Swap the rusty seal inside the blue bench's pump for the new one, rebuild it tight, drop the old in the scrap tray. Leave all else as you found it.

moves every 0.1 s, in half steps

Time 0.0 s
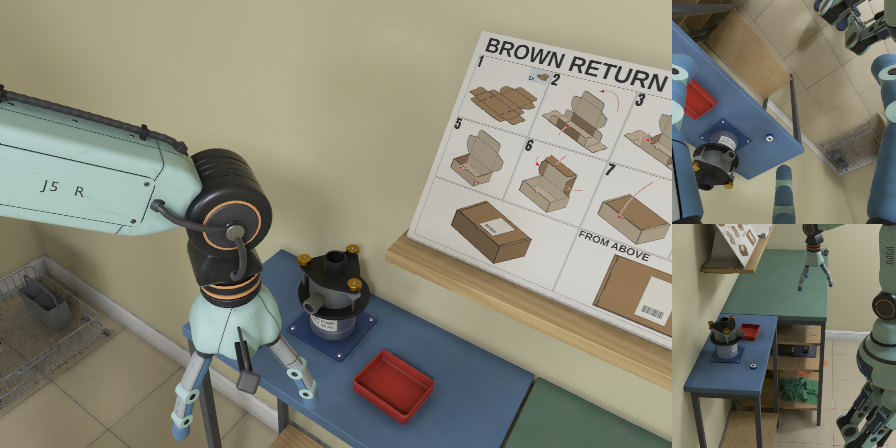C536 R475626348500600500403500523142t500418647i571541647m429541647e400533315

hold
B504499496
B514496484
B527492469
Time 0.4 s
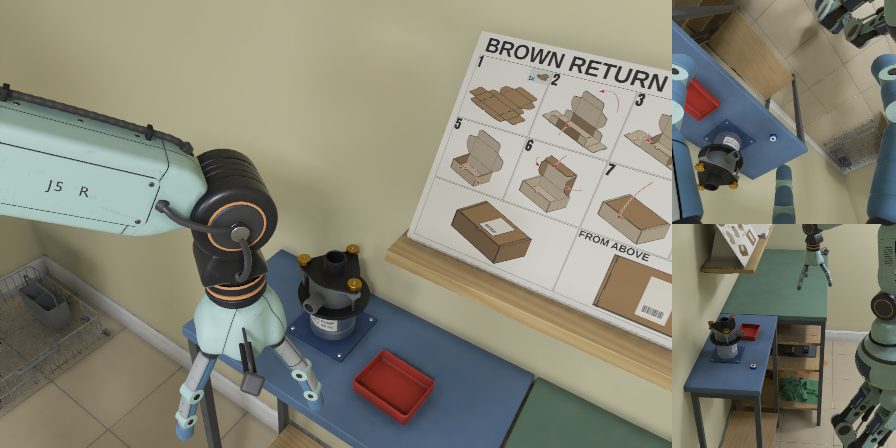C536 R478626348501600501404500526142t500418647i571541647m429541647e401533317

B540487455
B549483445
B554481438
B556481435
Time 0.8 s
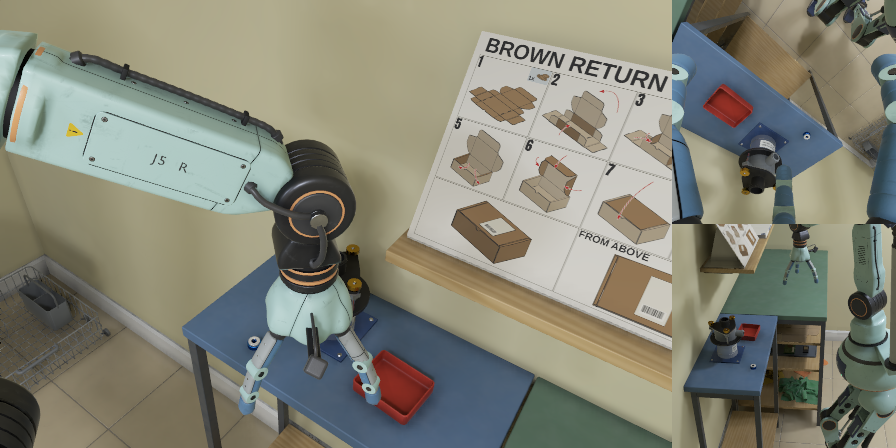C536 R497626353500600500409500542142t500418647i571541647m429541647e414533334

B556481436
B550483442
B542486452
B531490464
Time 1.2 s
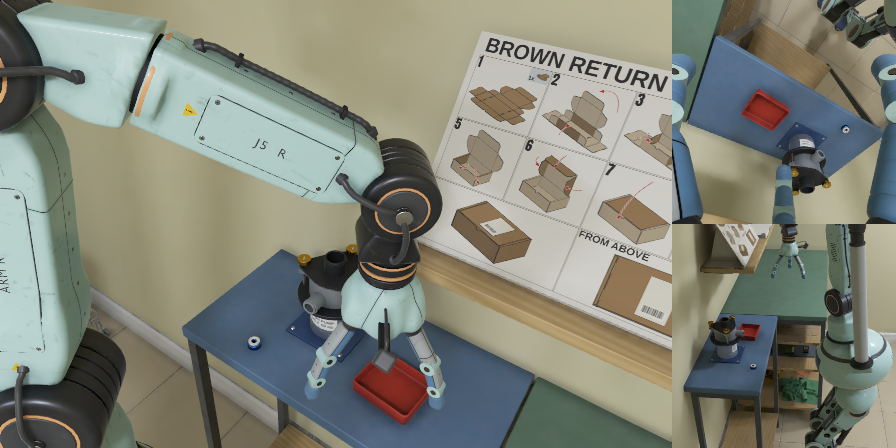C536 R516627355500600500418500557142t500418647i571541647m429541647e432533351

B519494477
hold
hold
hold
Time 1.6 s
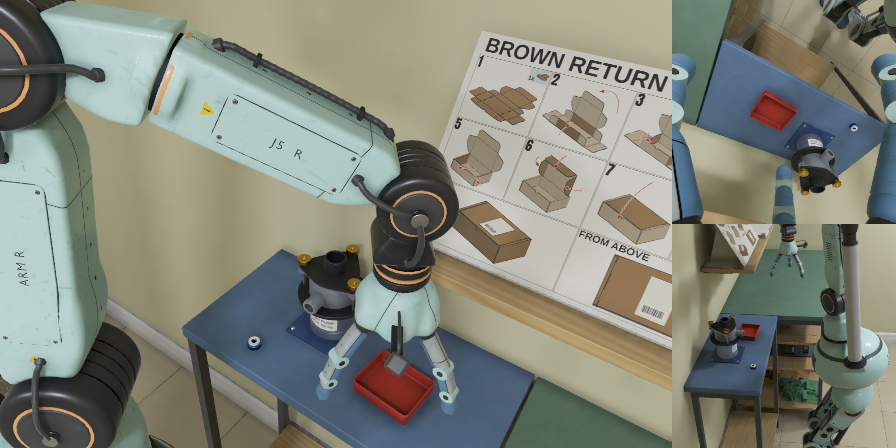C536 R518626354500600500419500559142t500418647i571541647m429541647e436533354

hold
hold
hold
hold
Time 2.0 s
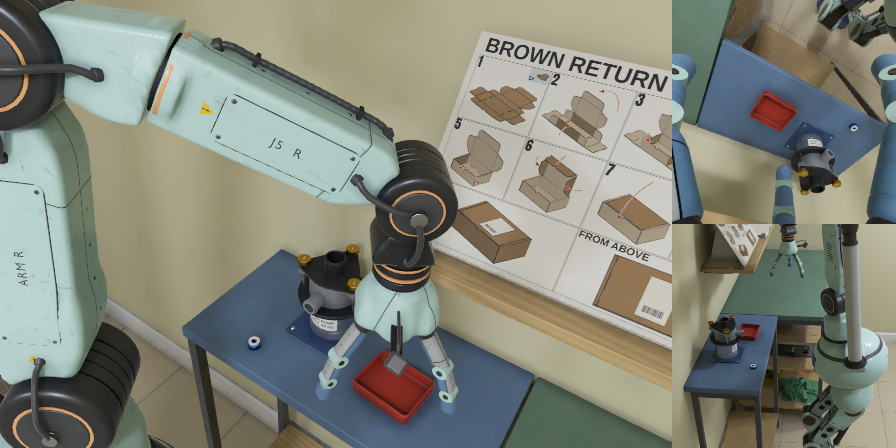C536 R518626354500600500419500559142t500418647i571541647m429541647e436533353

R493504512500502500500t500502500i498499500m502499500
R486508529500506500500t500512500i490494500m510494500
R476514557500512500500i490494500m510494500
R467522580500518500500t500510499i491495499m509495499
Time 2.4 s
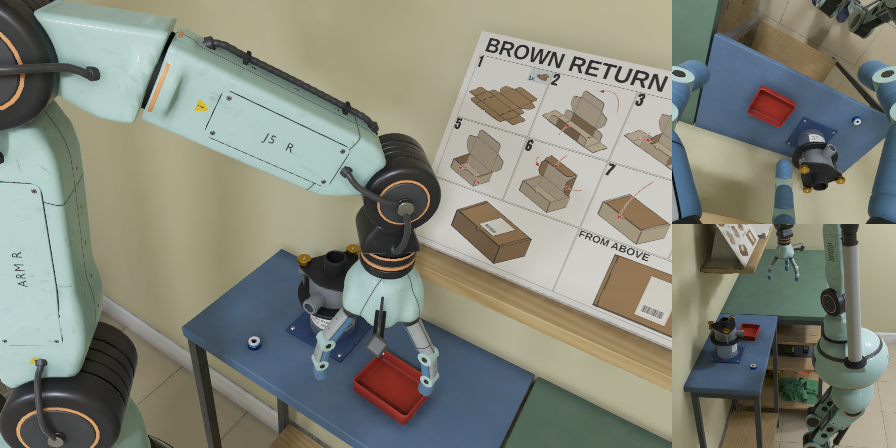C536 R514629363500600500423501564125t500429647i561535647m439535647e434533353

R458528601500522500500t500507499i491495499m509495499
R456528614502524501500t500506500i490495500m510495500
R457528620502526501500t500506500i489494500m511494500
R460530622502526501500t500506500i489494500m511494500
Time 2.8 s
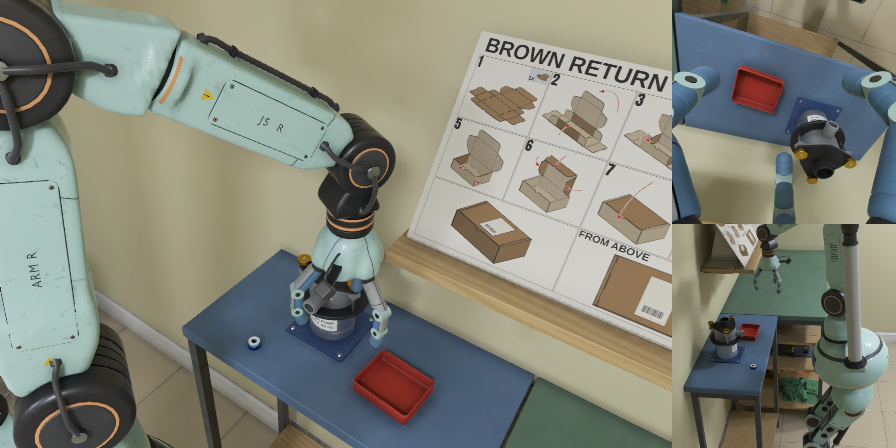C536 R505635388500600499437501577103t500437646i550529647m450529647e434533353

R465528623503526500500t500507500i490494500m510494500
R468526625503526500500t500508500i490494500m510494500
R472526626503526500500t500508500i490494500m510494500
R476526628503526502500t500509500i495497500m505497500
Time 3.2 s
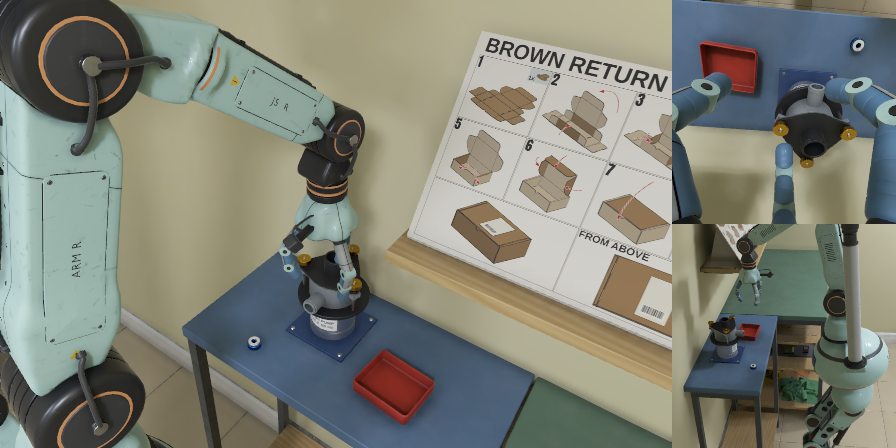C536 R498641415501600499453502588078t500447646i538522647m462522647e442535361

R478524628503526502500t500509500i496497500m504497500
R479522626503526500500t500511500i497498500m503498500
R484520617503522500500t500503500i495497499m505497499
R486518601503520500500t500517496i476487492m524486492
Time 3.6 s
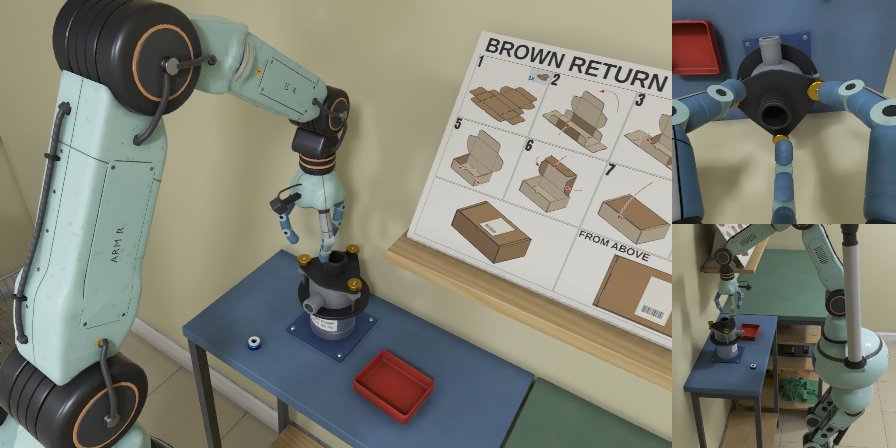C536 R494646442500600499469501595065t500456646i533519646m467519646e450540376

R491514573503514500500t500503499i496498499m504498499
R495508544503508502500t500519496i482490494m518490494
R499502519503504502500t500497502i512506504m488507504
R501500506t500496502
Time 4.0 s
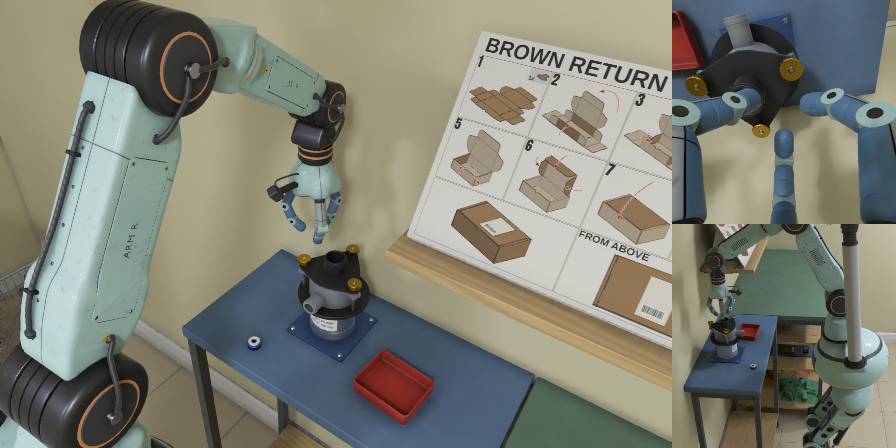C536 R493647450500600500475500597043t500467645i524514644m476514645e453544383

hold
hold
Rm498501500
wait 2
R493506502t500505500i495498500m505497500
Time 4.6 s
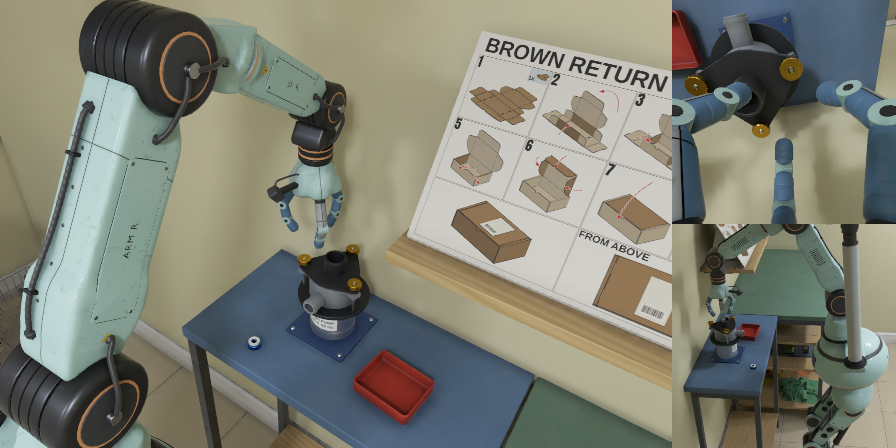C536 R493647450500600500475500597062t500461647i534519647m466519647e453544383

R482516504
R466532510t500505500i495498500
R456542513t500505500i495497500m505497500
R453552513498498499500t500503499i496498499m504498499
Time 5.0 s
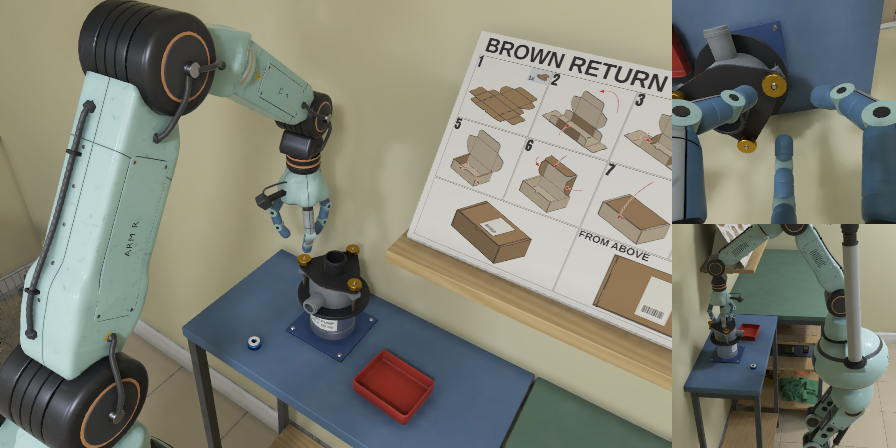C536 R486653452500600500475500597050t500467647i528517647m472516647e452545385

R459552512t500506498i492495497m509495497
R475542507t500502500i497498499m503498499
R492528501t500505499i493496498m506496498
R506514502t500499501i500500501m500500501
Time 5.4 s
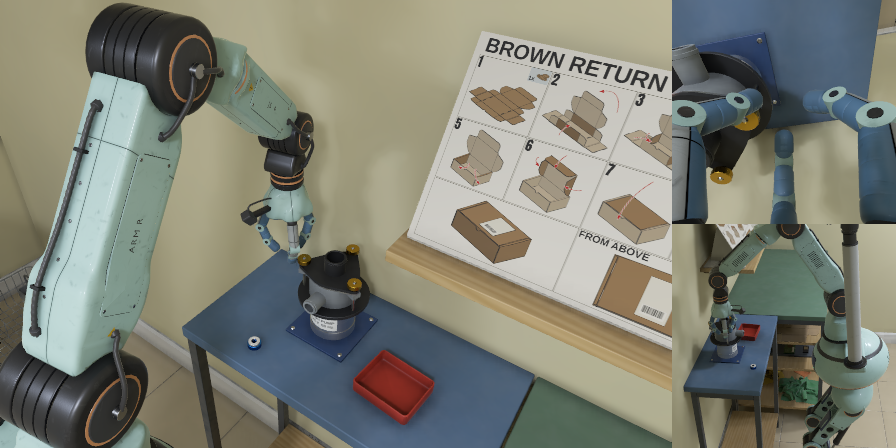C536 R481663453500600499474501597038t500472646i522513645m478513645e451547390

R518504503t500498501i504502502m496502502
R526500499i505503502m495503502
R531500495
R539498504
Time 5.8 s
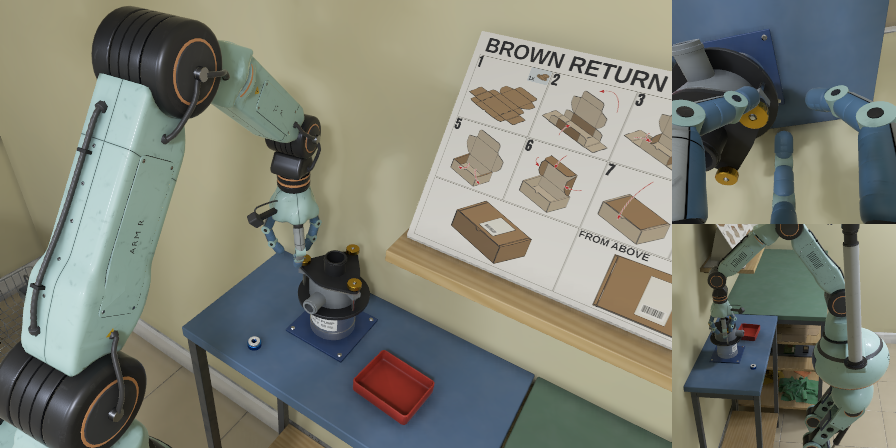C536 R484663453500600499475501597046t500467647i525515647m475515647e453548390

R539500518
R523500529t500507499
R510500534t500509498
R498500536t500510498
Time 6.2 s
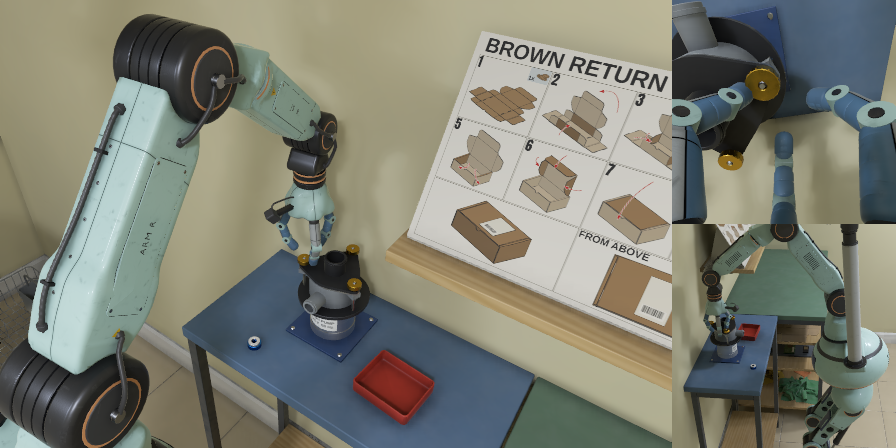C536 R490663456500600499474501597049t500463648i526515647m474515647e456551393

R488500536t500511497
R473498527
R459500509t500499500
R454500481t500496501
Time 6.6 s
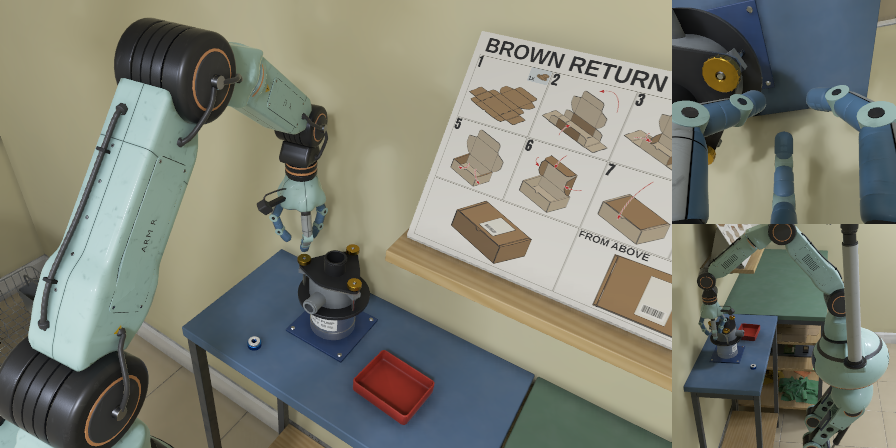C536 R485663463500600499474501597041t500474645i526515647m474515647e454552396

R463500463
R491498459
R518498466
R529500477
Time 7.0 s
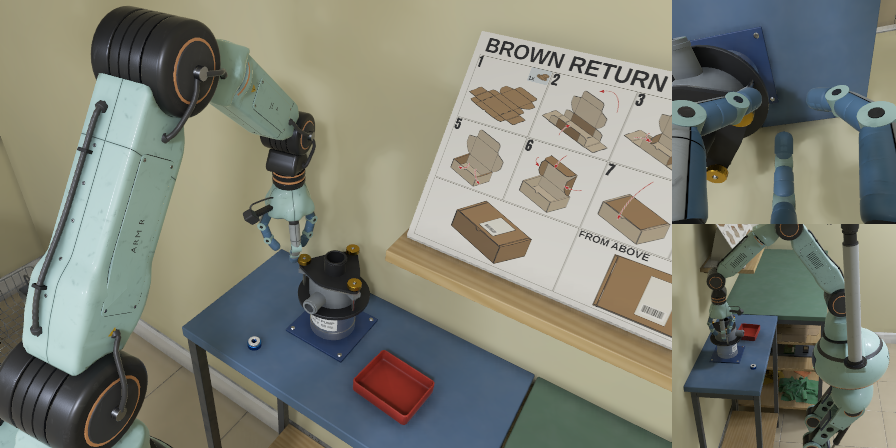C536 R482663454500600500474500597043t500471646i526515647m474515647e452548391

R533500489500500500500
R539500504t500498501
R539500518
R526500529t500506499
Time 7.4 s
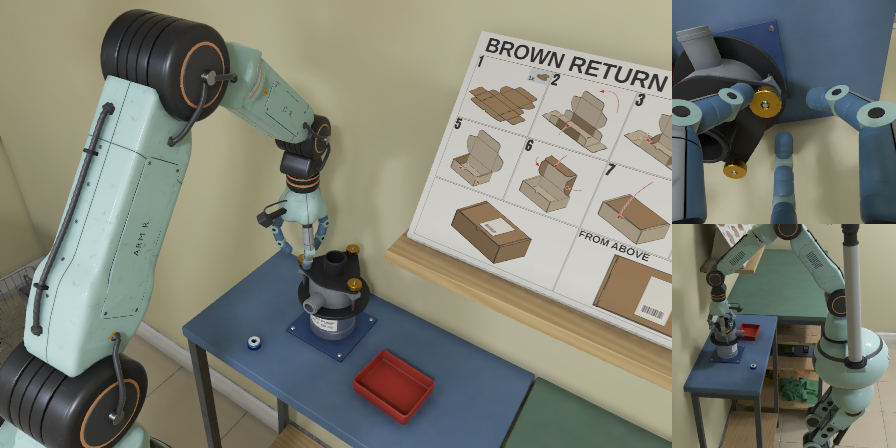C536 R489663453500600500475500597048t500463648i526515647m474515647e455549391

R511500535t500509498
R499500539t500510498
R489500539t500511497
R473500527t500508498
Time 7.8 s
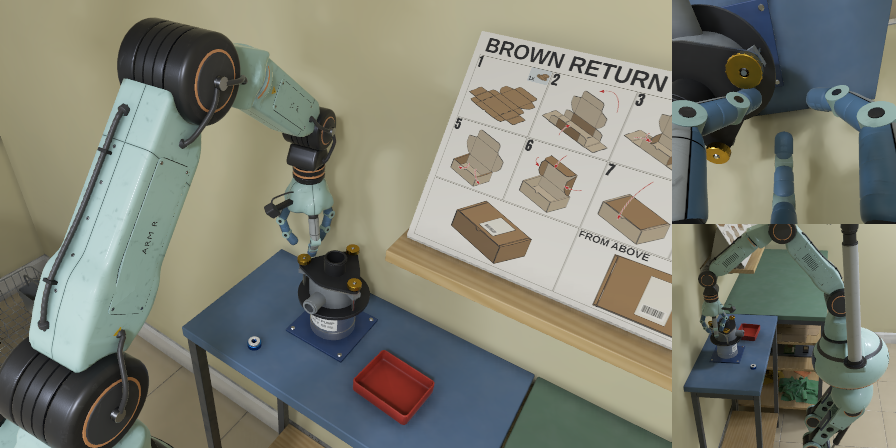C536 R489663461500600500474501597043t500472646i526515647m474515647e456552396

R459500509t500499500
R456500483
R463500463t500496501
R490500460
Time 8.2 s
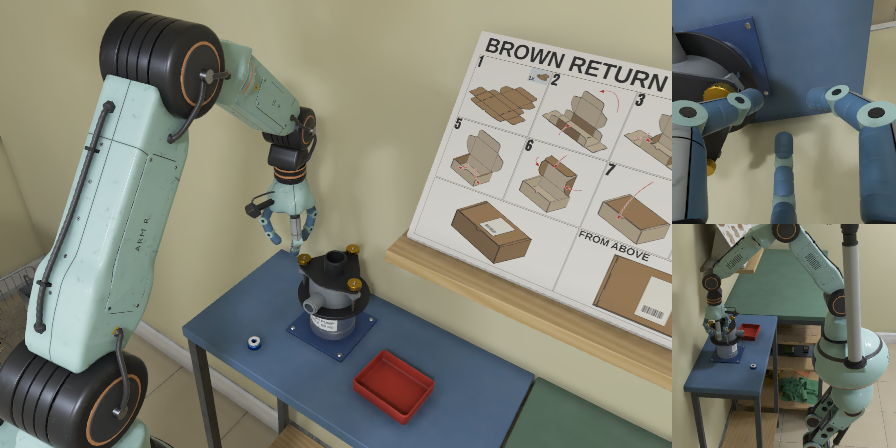C536 R481663459501600500474500597043t500471646i526515647m474515647e452549393

R515500466
R531500475
R534498488
R539498504t500498501
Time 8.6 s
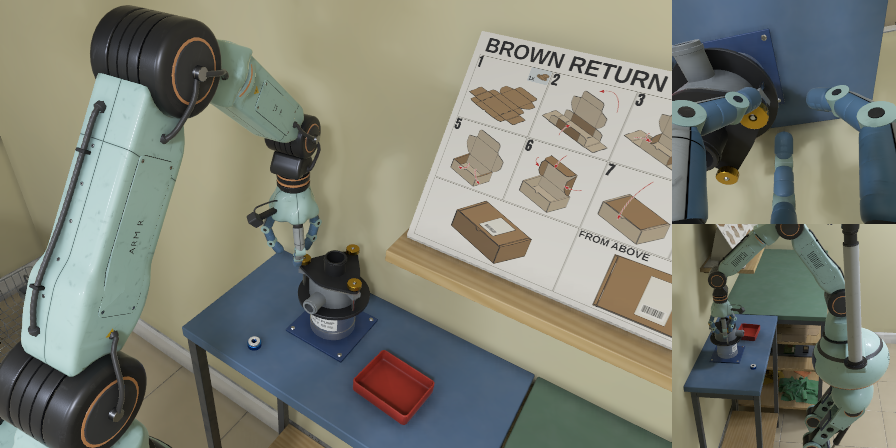C536 R484663452500600500475500597046t500467647i526515647m474515647e453548390

R539500518
R525500531t500506499
R510500534t500508498
R499500539t500510497
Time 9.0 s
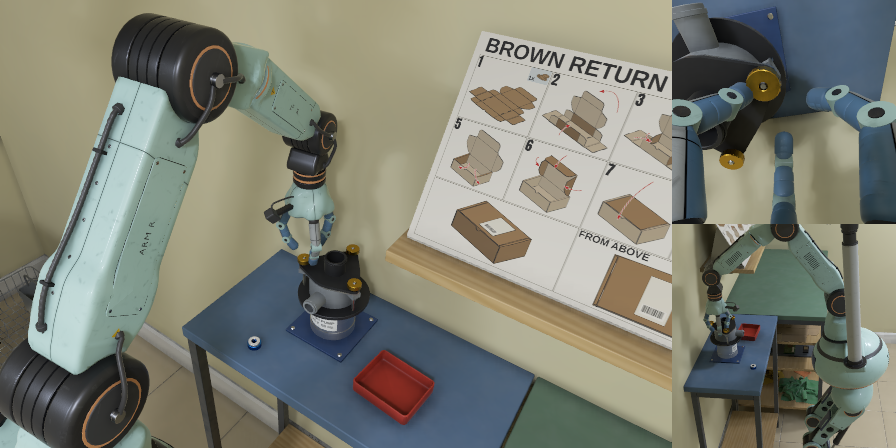C536 R491662457500600500474501597048t500463648i526515647m474515647e456550393

R490500540t500511497
R472500529t500508498
R459500512t500499500
R472500502t500497501
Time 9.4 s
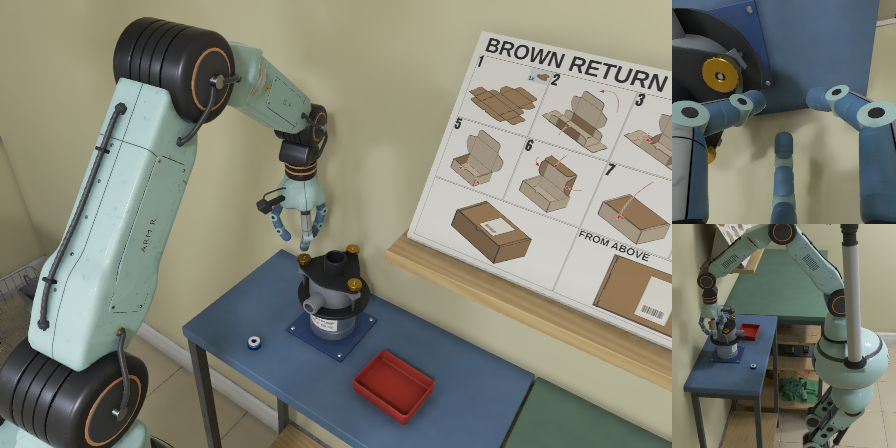C536 R485663463500600500474501597041t500474645i526515647m474515647e454552396

Rt500496501
hold
hold
R484500481
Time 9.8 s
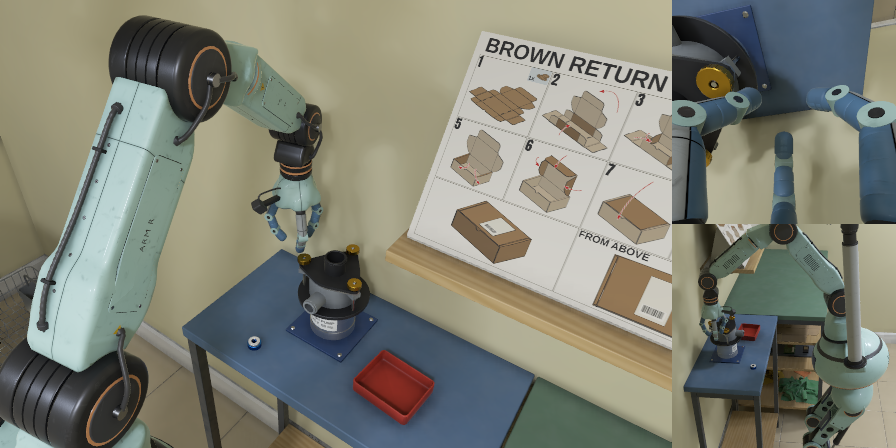C536 R484663463500600500474500597044t500470646i526515647m474515647e454552396

R472502460
R489500457
R515500466
R529500477
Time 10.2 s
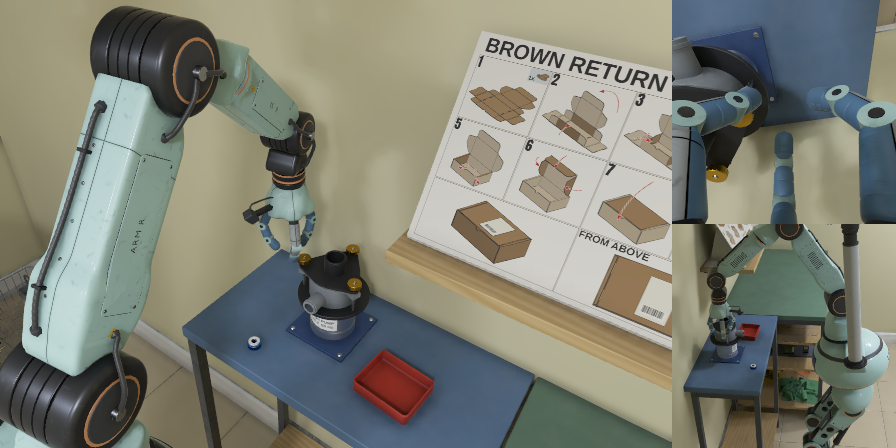C536 R482663455500600500475500597044t500471646i526515647m474515647e452548391

R533500489
R539500504
R539500518
R525500531t500507499
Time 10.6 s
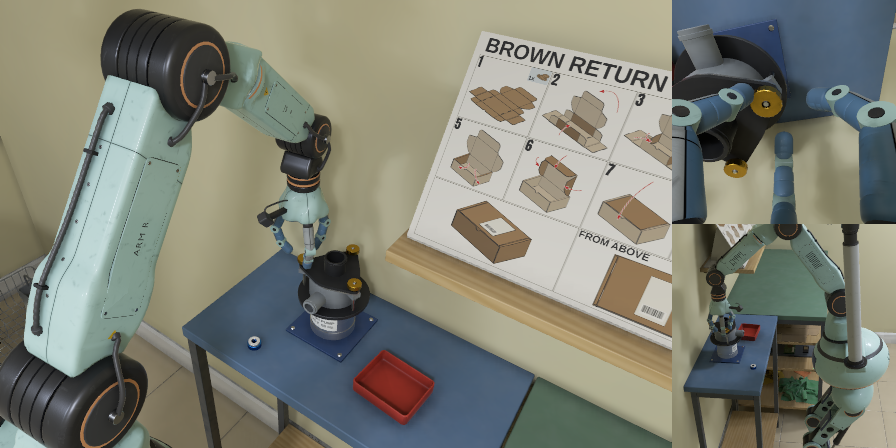C536 R489663454500600500475500597048t500464648i526515647m474515647e455549391

R510500534t500509499
R499500539t500510498
R489500539t500510498
R471500526t500506498
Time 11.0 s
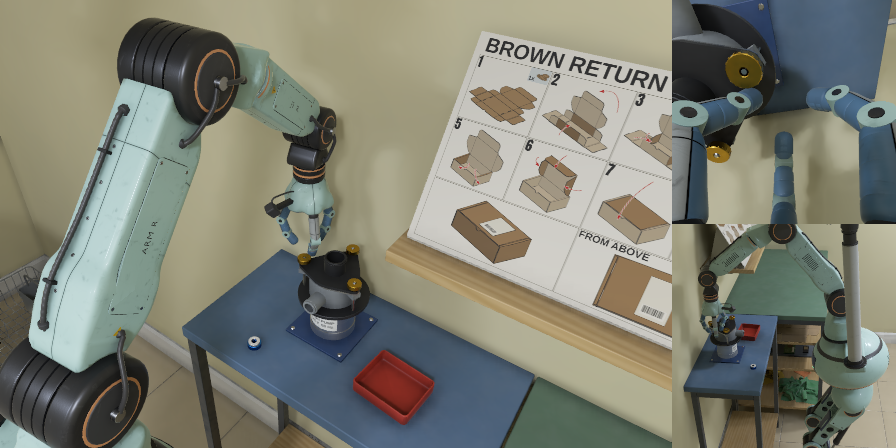C536 R490663461500600500474501597042t500472646i526515647m474515647e456552396

R459500509t500499500
R456500483t500497501
R463500463t500496501
R488500459
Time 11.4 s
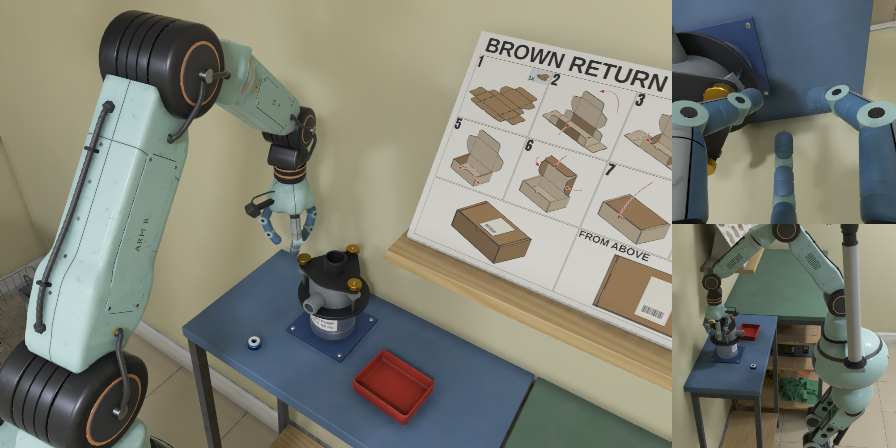C536 R481663459501600500474500597043t500471647i526515647m474515647e452549393

R516500467
R531500478
R534498488
R540498502
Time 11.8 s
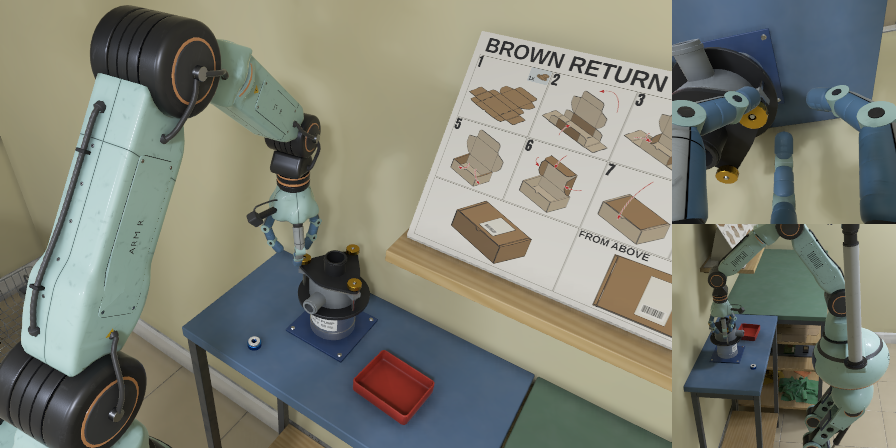C536 R484662453500600500475500597046t500467647i526515647m474515647e453548390

R539500518
R525500531t500507498
R510500534t500509498
R499500539t500510498
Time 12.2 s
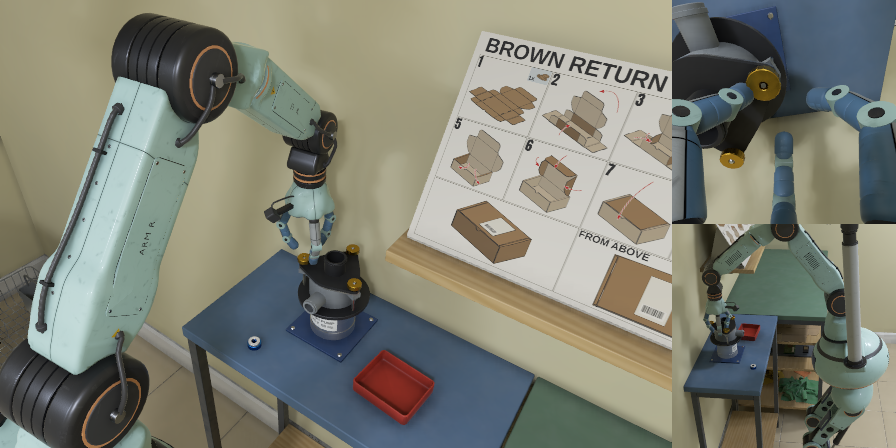C536 R491662457500600500474500597048t500464648i526515647m474515647e456550393

R489500539t500511497
R473500527t500506498
R459500509t500499500
R456500483t500496501
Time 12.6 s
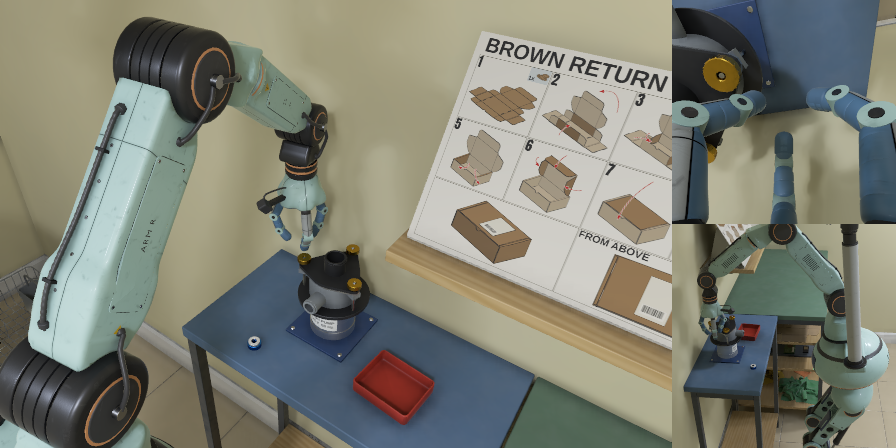C536 R485662463500600500474501597041t500474645i526515647m474515647e454552396

R463500463
R488500459t500498501
R515500466
R529500477
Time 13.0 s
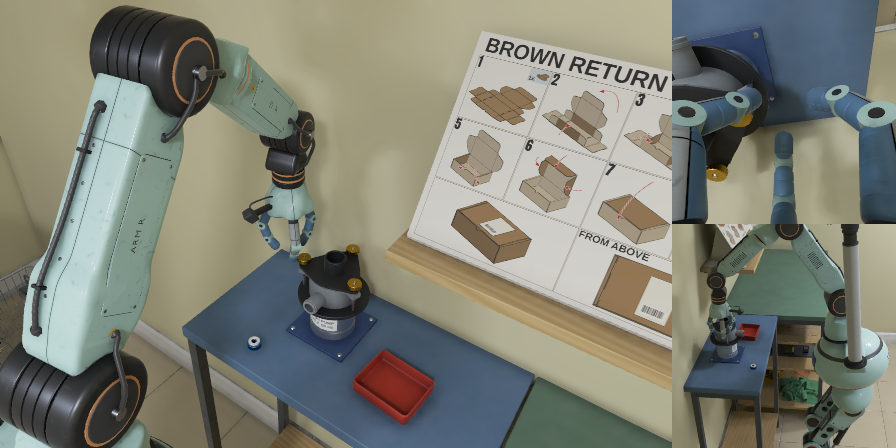C536 R482662455500600500474500597043t500471646i526515647m474515647e452548390

R534500488
R539500504
R540500520
R526500529
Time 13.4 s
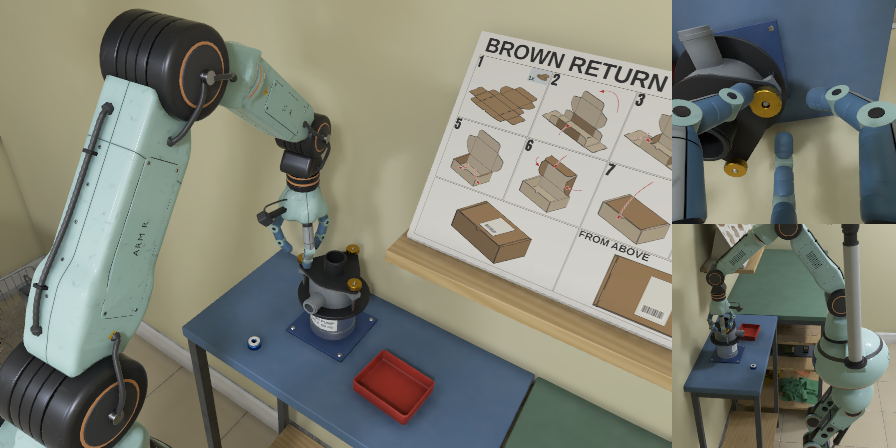C536 R489662454500600500475500597048t500463648i526515647m474515647e455549391

R511500535t500509498
R499500539t500510497
R489500539t500511497
R473500527
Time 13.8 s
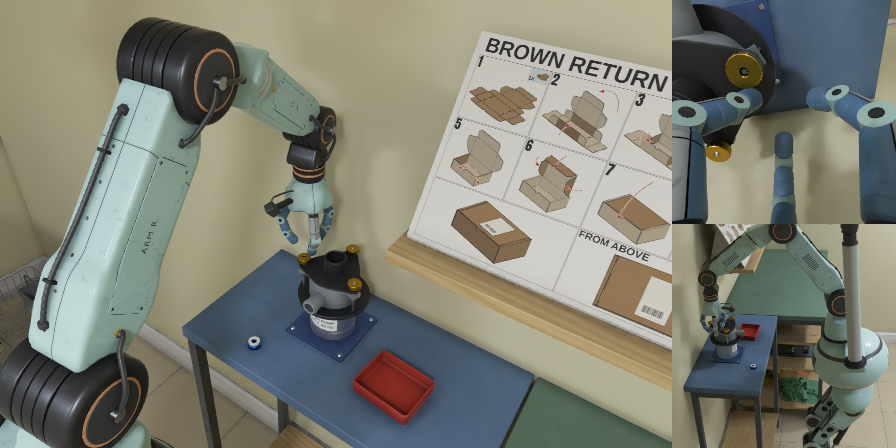C536 R489662461500600500474501597042t500472646i526515647m474515647e456552395

R459500509t500499501
R456500483t500496501
R462500464
R478500472
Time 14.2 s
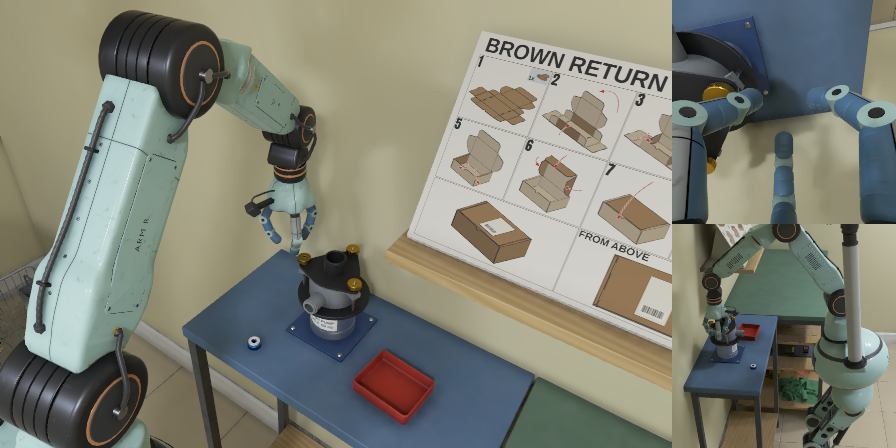C536 R481662459501600500474500597044t500471646i526515647m474515647e452549393

hold
hold
hold
R511500485
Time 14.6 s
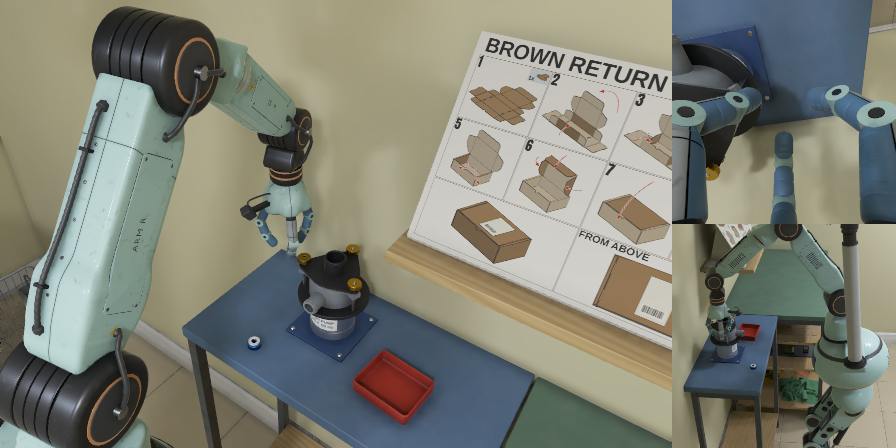C536 R480662458500600500474500597044t500470646i526515647m474515647e452548392

R522500474
R529498477
R534498488
R539500504
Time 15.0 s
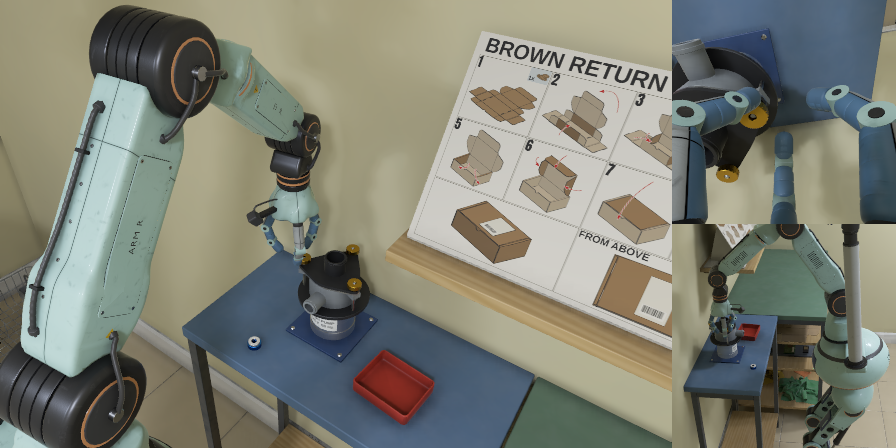C536 R484662453500600500475500597046t500467647i526515647m474515647e453548390

R539500518t500503500
R525500531t500507499
R510500534t500509499
R497500538t500510498
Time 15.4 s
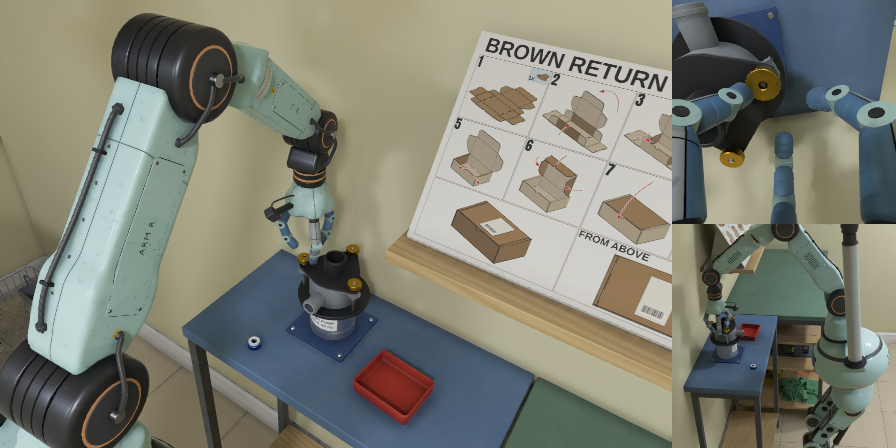C536 R491662457500600499474501597048t500464648i526515647m474515647e456550393

R489500539t500511498
R473502527
R459500509t500499500
R456500483t500496500
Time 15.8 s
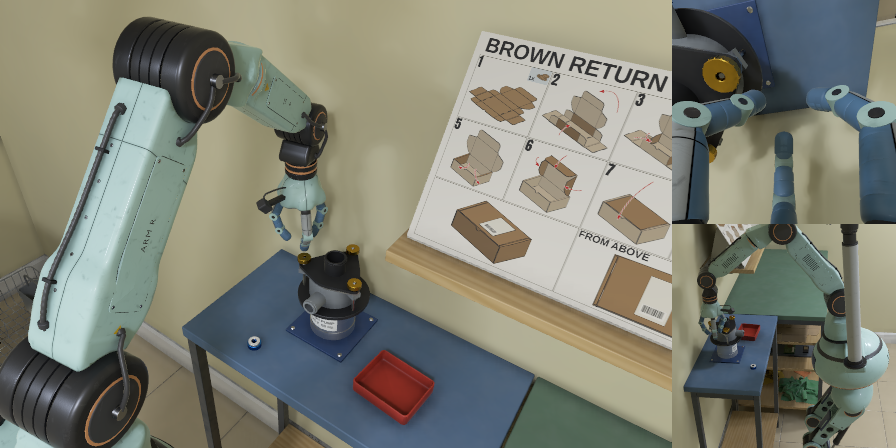C536 R486662463500600500474501597041t500474646i526515647m474515647e454552396

R463498463
R488500459t500498500
R515500466
R531500478
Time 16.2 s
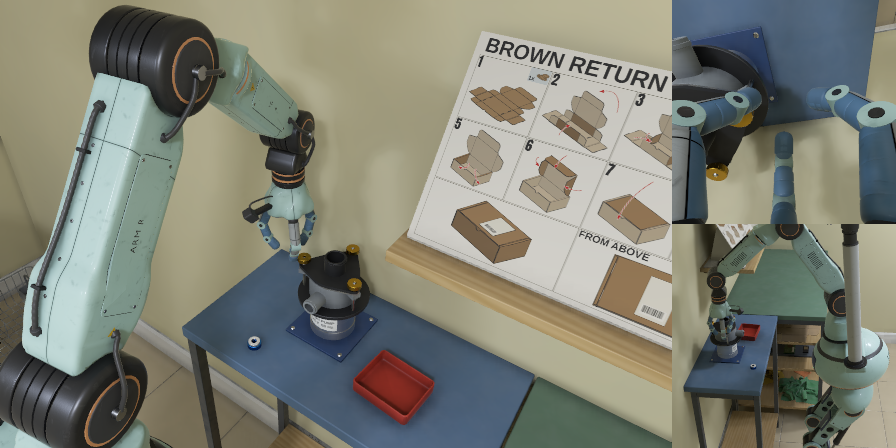C536 R482662455500600500474500597044t500470646i526515647m474515647e452548390

R534500488
R540500502
R539500518
R525500531t500506499
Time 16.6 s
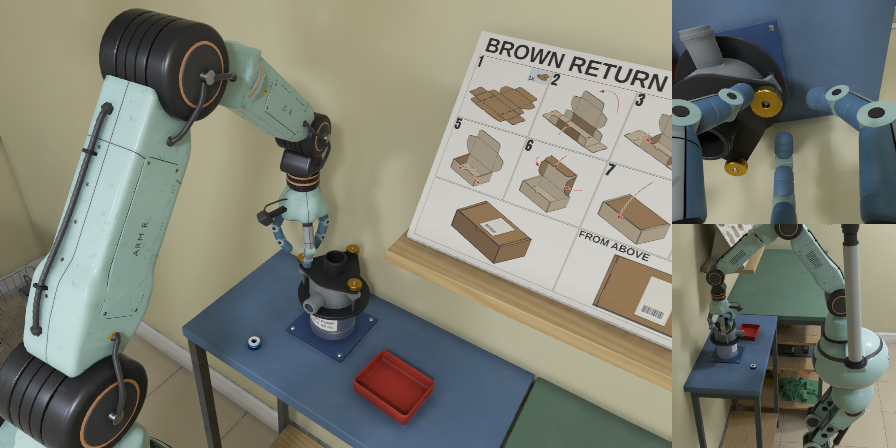C536 R489662453500600500475500597048t500463648i526515647m474515647e455549391

R511500535t500509499
R499500539t500510498
R489500539t500511498
R473500527
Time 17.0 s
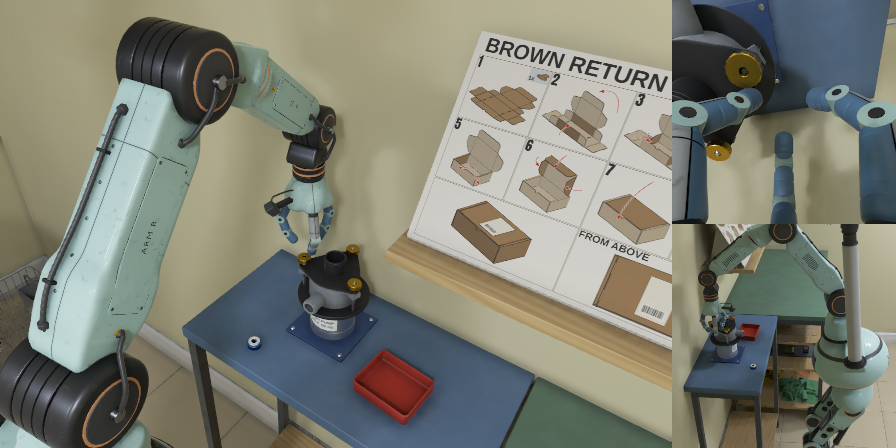C536 R489662461500600499474501597043t500472646i526515647m474515647e456552395

R459500509t500499500
R456500483t500497501
R463500463
R488500459t500498500
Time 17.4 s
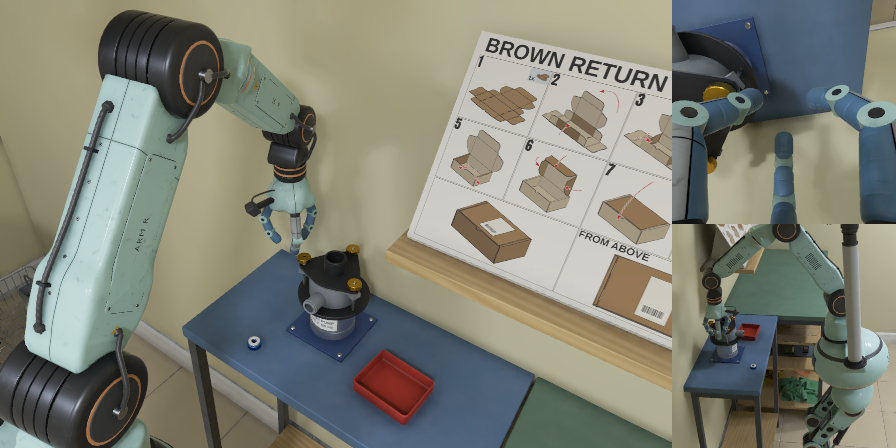C536 R481662459501600500474500597043t500471647i526515647m474515647e452549393

R515500466
R531500478
R534500488
R538500503
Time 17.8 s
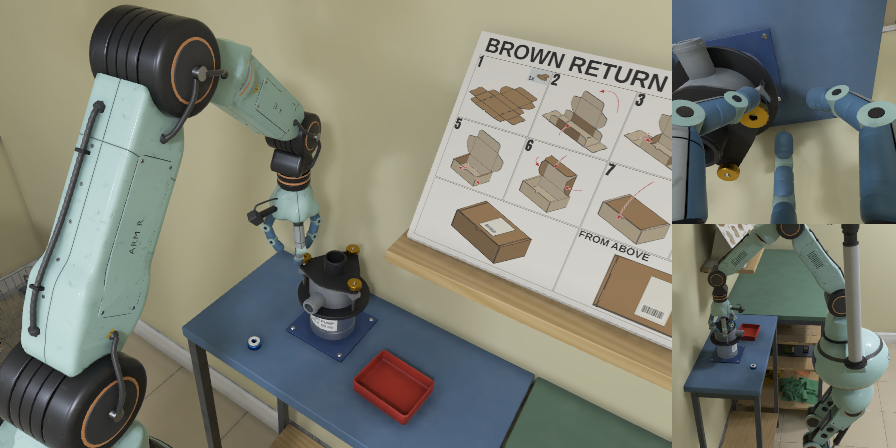C536 R484662452500600500475500597046t500467647i526515647m474515647e453547390

R537502514
R528502503t500506499
R515500483t500508499
R497500473
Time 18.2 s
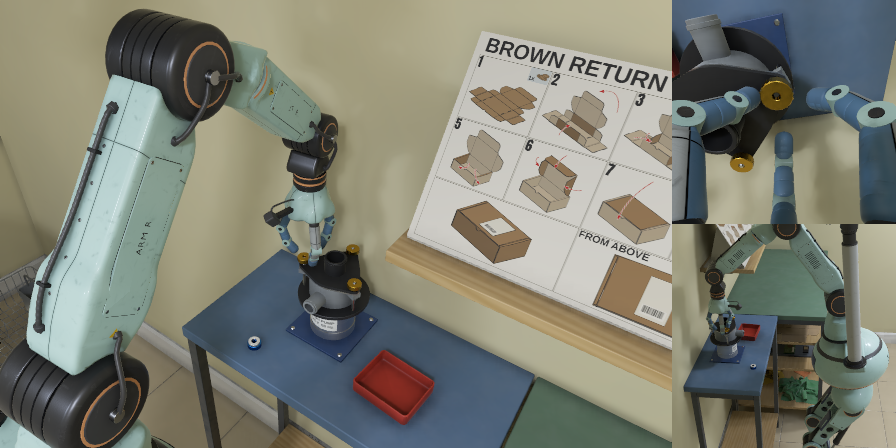C536 R491662452500600500474500597044t500470647i526515647m474515647e455548390

R486500475t500501500
R488500486t500498500
Rt500498500
hold
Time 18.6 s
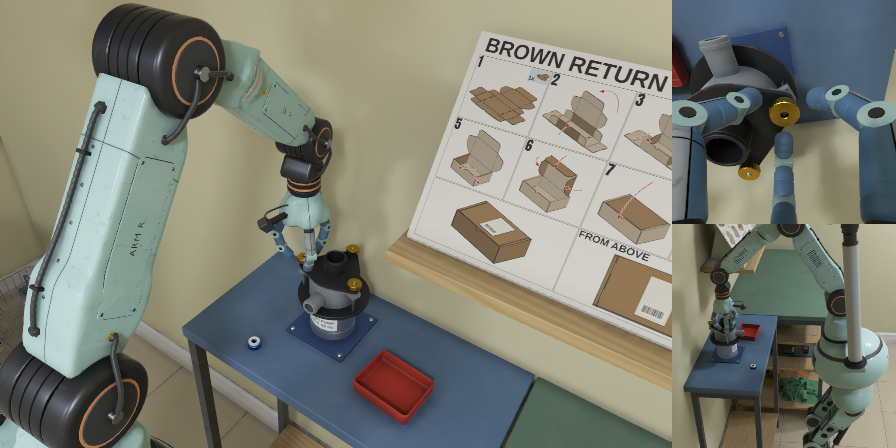C536 R488662449500600500474500597044t500470647i526515647m474515647e454546387

hold
Rt500505500i496497500m504498500
hold
Rt500505500i495497500m504497500
Rt500505500i495497500m504497500
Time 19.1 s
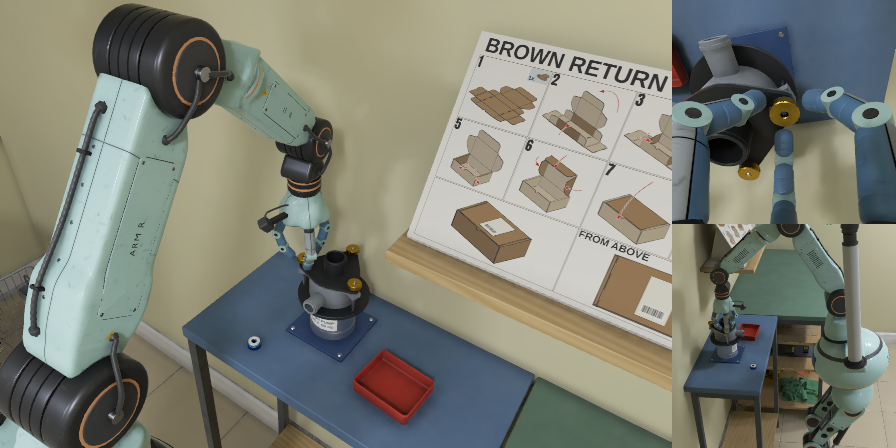C536 R488662449500600500474500597035t500475647i522512647m477513647e454547387

Rt500505500i495498500m504497500
Rt500505500i495497500m505498500
Rt500505500i495497500m505498500
Rt500505500i495497500m505498500
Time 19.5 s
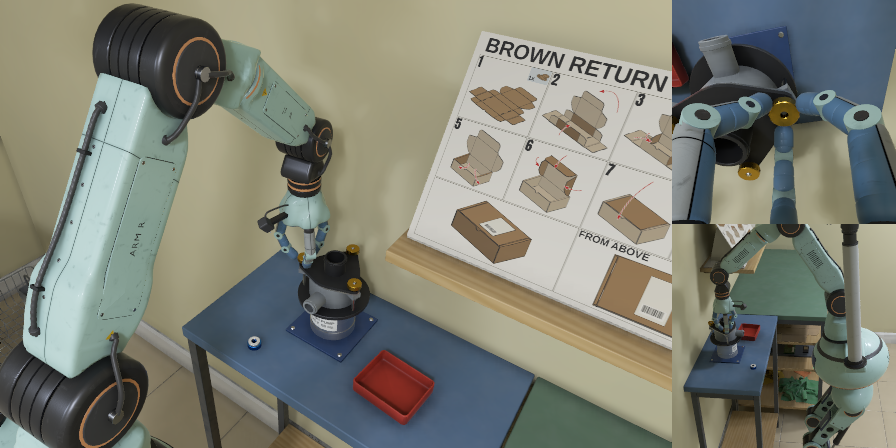C536 R488662449500600500474500597024t500480647i517510647m482510647e454547387

Rt500500499i499500500m505497500
Rt500502499i496498498m503498499
Rt500506497i491495495m507496496
R500502500t500509497i489493495m509495495
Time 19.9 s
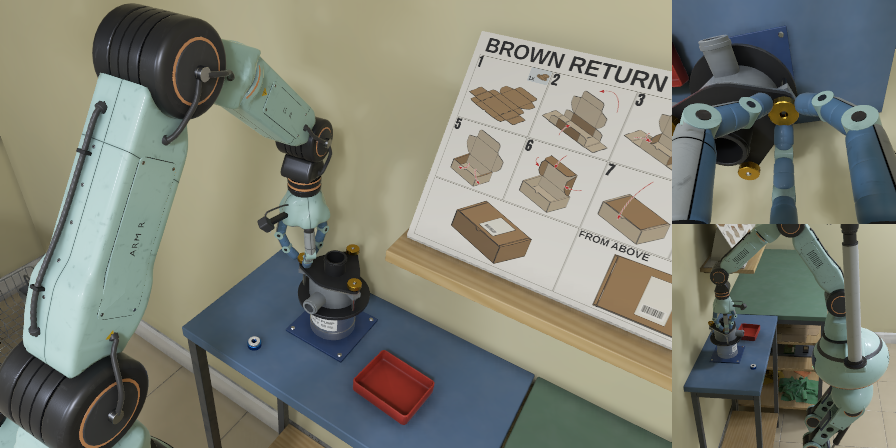C536 R488662449500600500474500597022t500481647i516509647m484509647e454547387

R500500500i490494495
R500488500
R499474502
R494464505
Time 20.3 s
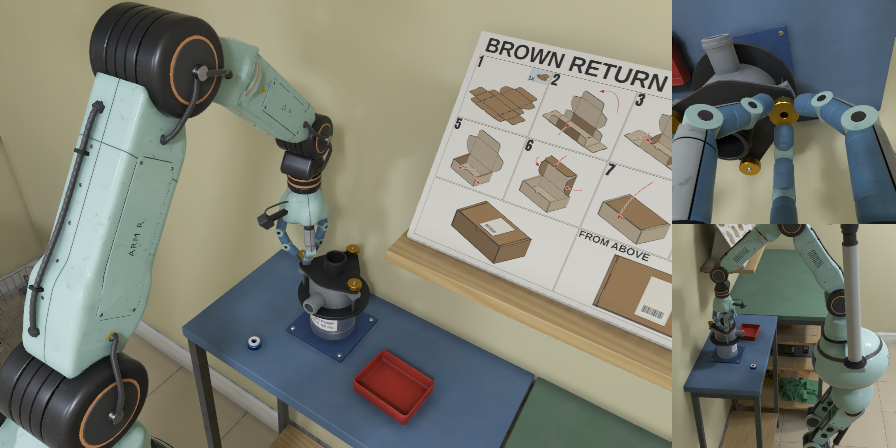C536 R488659449500600500474500597021t500482647i516509647m484509647e453546386

R486464509500498500500
R471488523500494500500
R454518536500490500500
R439544550499488502500
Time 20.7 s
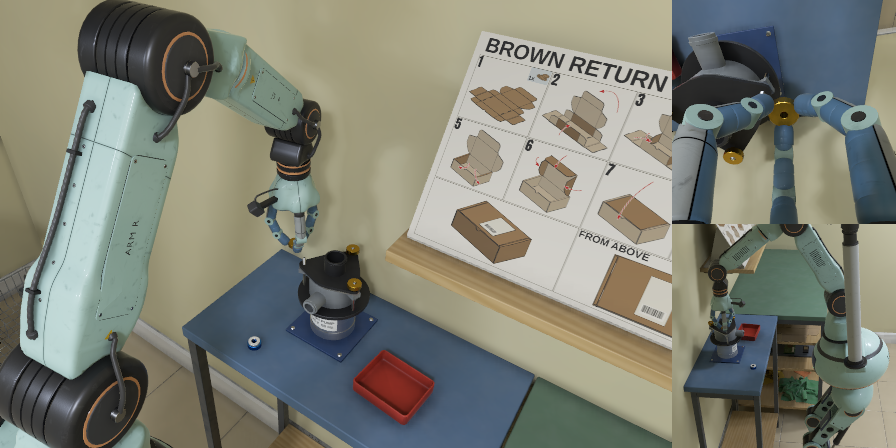C536 R482657453501600500470500596021t500482647i516509647m484509647e451546387

R426558560502486501500
R424568561502486501500
R429572557502486501500t500509496i489492494m510494494
R445578544502490501500t500510496i488491494m512494494
